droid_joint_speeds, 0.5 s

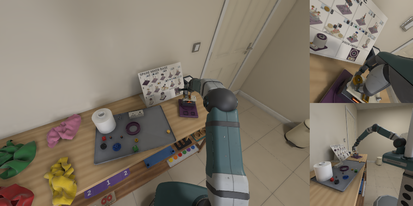R joints -7 51 71 19 1, 778 102 129, 2 1 -100, 99 10 2, 7, tips 8 32 124, 21 64 126, 6 44 71. Torso joints 686. Base. Camera 20 190 780, 69 15 -71, 21 -98 0

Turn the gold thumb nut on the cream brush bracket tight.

[0.00, 0.00, 0.00, 0.00, 0.00, 0.86, 0.000, -0.033, 0.007, -0.008, 0.031, 0.008, 0.000, 0.000, 0.000, 0.000, 0.000, 0.000, 0.000]
